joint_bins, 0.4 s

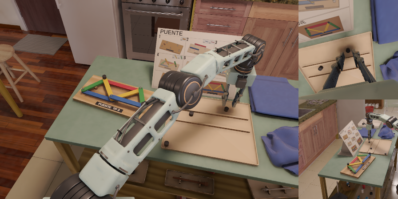R joints 40 67 -23 32 21 83 -42, 512 -501 65, 0 0 -100, -18 -98 0, 31. Torso joints 270. Base. Camera -128 -148 748, 69 0 -72, 0 -100 0

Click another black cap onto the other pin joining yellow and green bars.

126 126 128 135 128 122 127 57 128 128 128 128
